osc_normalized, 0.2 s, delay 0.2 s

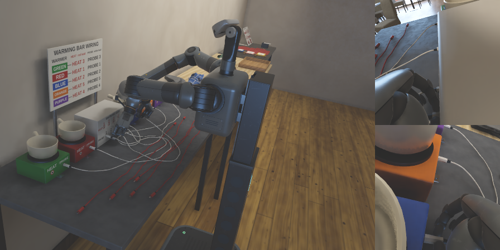R 560 -235 30, 30 23 -92, -30 -90 -33, 0, tips 16 36 107, 25 55 109, 6 45 63, -14 43 56. L 563 42 35, 34 -1 -94, 32 -94 12, 0, tips 16 -35 108, 25 -55 109, 6 -45 63, -14 -43 56. Base. Camera -207 1378 827, 25 -88 -41, -93 -33 13

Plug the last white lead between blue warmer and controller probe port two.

[0.035, 0.004, 0.000, 0.000, 0.000, 0.000, 0.99, 0.000, 0.000, 0.000, 0.000, 0.000, 0.000, 0.000, 0.000, 0.000, 0.000, 0.000, 0.000, 0.035, -0.002, -0.004, 0.000, 0.000, 0.000, 1.00, 0.000, 0.000, 0.000, 0.000, 0.000, 0.000, 0.000, 0.000, 0.000, 0.000, 0.000, 0.000, 0.000, 0.000, 0.000]
